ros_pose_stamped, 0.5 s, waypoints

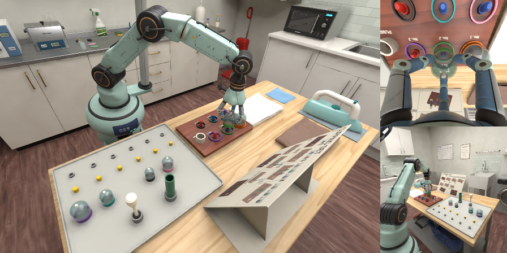R 474 347 98, 0 0 -100, 50 87 0, 47, tips 0 -31 146, 27 16 146, -27 16 146. Base. Camera 872 -198 588, -60 47 -65, 60 80 4
pose: {position: {x: 0.4740, y: 0.3473, z: 0.0979}, orientation: {x: -0.259, y: -0.966, z: 0.000, w: 0.002}}
gripper: {position: 0.0466}
thumb: {thumb_x: 0.0000, thumb_y: -0.0307, thumb_z: 0.1462}
index: {index_x: 0.0271, index_y: 0.0163, index_z: 0.1461}
middle: {middle_x: -0.0271, middle_y: 0.0160, middle_z: 0.1458}
base: {forward: 0.0000, left: 0.0000, turn_left: 0.000}

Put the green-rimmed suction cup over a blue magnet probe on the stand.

pose: {position: {x: 0.4749, y: 0.3460, z: 0.0700}, orientation: {x: -0.259, y: -0.966, z: 0.000, w: 0.003}}
gripper: {position: 0.0318}
thumb: {thumb_x: 0.0000, thumb_y: -0.0144, thumb_z: 0.1400}
index: {index_x: 0.0067, index_y: 0.0036, index_z: 0.1368}
middle: {middle_x: -0.0068, middle_y: 0.0039, middle_z: 0.1367}
base: {forward: -0.0004, left: 0.0003, turn_left: 0.000}
